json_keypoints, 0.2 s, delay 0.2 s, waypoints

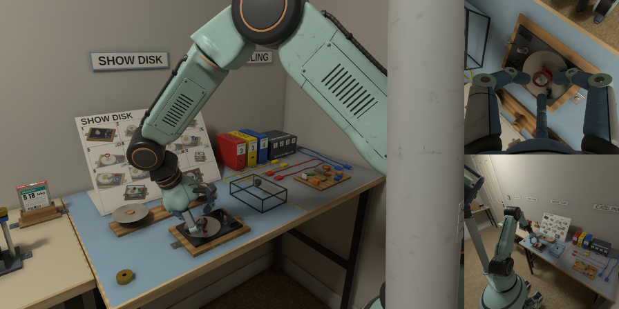R 418 140 46, 2 -47 -88, -3 88 -47, 39, tips 0 -28 132, 24 14 133, -24 14 133. Base. Camera -146 457 464, 75 -56 -35, -60 -80 0
{"arm": {"points": [416.4, 195.6, 152.3, 419.0, 113.7, 59.9, 417.4, 165.8, 32.4], "thumb": [0.0, -27.8, 132.3], "index": [23.7, 13.7, 132.7], "middle": [-23.5, 13.6, 132.6]}, "base": [0.0, 0.0, 0.000]}

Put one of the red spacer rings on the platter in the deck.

{"arm": {"points": [415.9, 190.3, 140.0, 419.1, 108.0, 47.8, 417.5, 160.4, 20.1], "thumb": [0.0, -27.0, 132.2], "index": [23.9, 13.9, 132.9], "middle": [-23.8, 13.7, 132.8]}, "base": [-0.2, 0.3, 0.000]}
